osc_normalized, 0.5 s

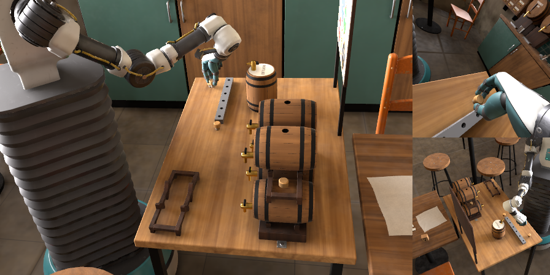R 541 -50 86, -1 0 -100, -6 100 0, 16, tips 15 29 124, 24 60 125, 6 60 125, -10 42 56, -22 42 51. Base. Camera -51 -1364 918, 30 74 -60, 89 -44 -10

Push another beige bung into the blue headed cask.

[0.050, -0.654, 0.326, -0.018, 0.026, -0.400, 0.97, 0.000, 0.000, 0.000, 0.000, 0.000, 0.000, 0.000, 0.000, 0.000, 0.000, 0.000, 0.000, 0.000, 0.000, 0.000, 0.000, 0.000, 0.000]
